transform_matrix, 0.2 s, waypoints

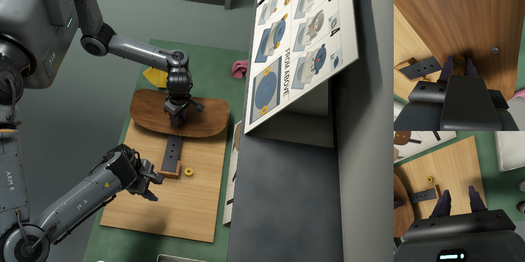R 355 -187 187, 40 11 -91, -6 -99 -14, 44. L 366 161 83, 0 0 -100, 53 85 0, 31. Base. Camera 516 -752 1349, -5 57 -82, 99 15 5
right matrix: 0.916 -0.056 0.396 0.355 -0.106 -0.989 0.106 -0.187 0.386 -0.139 -0.912 0.187; gripper: 0.044
left matrix: -0.848 0.530 0.004 0.366 0.530 0.848 -0.002 0.161 -0.004 0.001 -1.000 0.083; gripper: 0.031
base: 0.000 0.000 0.000

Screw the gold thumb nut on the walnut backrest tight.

right matrix: 0.917 -0.056 0.395 0.355 -0.107 -0.989 0.107 -0.187 0.384 -0.140 -0.913 0.187
left matrix: -0.843 0.537 0.006 0.365 0.537 0.843 0.007 0.162 -0.002 0.009 -1.000 0.083; gripper: 0.045
